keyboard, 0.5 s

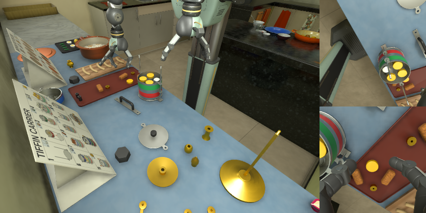R -197 420 796, -1 100 -5, -100 -1 6, 45, tips 0 -32 145, 23 103 129, 0 31 147, -23 102 129. L 104 275 596, 0 100 1, -98 0 -18, 126, tips 0 85 139, 23 -84 140, 0 -84 140, -23 -84 140. Base. Camera 1456, 1 67 75, 100 -2 0

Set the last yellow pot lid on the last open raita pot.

R> d10 f76 w80 i11 q1 l1
